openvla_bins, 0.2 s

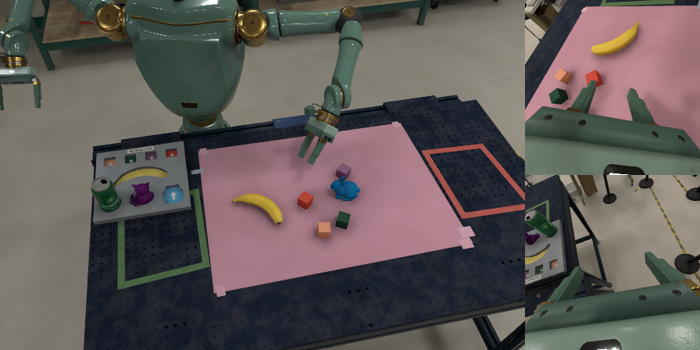R -799 -229 1481, 6 100 5, -100 6 -2, 110. L 140 -57 1427, -44 88 15, -39 -34 86, 56. Base. Camera 1170, -1 -64 -77

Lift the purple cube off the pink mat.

128 128 128 128 128 128 255 155 128 136 144 103 123 131 128 128 128
